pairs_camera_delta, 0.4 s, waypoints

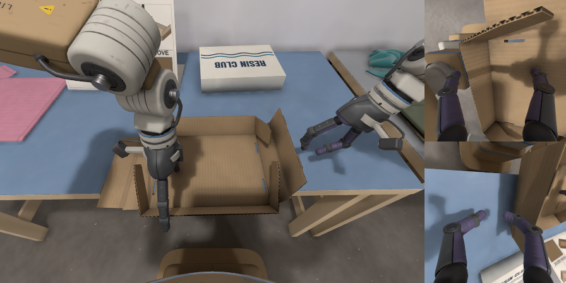R 241 16 438, -41 57 71, -91 -24 -33, 30, tips 0 -25 145, 0 22 145. L -90 113 409, 0 78 62, -1 -62 78, 126, tips 0 74 146, 0 -74 147. Base. Head 0 52. Camera 1234, 0 -61 -79

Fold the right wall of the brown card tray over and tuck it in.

R: position x=+0 y=+0 z=+0 grip=+7 thumb thumb_x=+0 thumb_y=-2 thumb_z=+1 index index_x=+0 index_y=+5 index_z=+1 | L: position x=+0 y=+3 z=+2 rotation rx=+0.2 ry=+0.1 rz=-0.1 thumb thumb_x=+0 thumb_y=+0 thumb_z=+0 index index_x=+0 index_y=+0 index_z=+0 | base forward=+0 left=+0 turn_left=+0.0
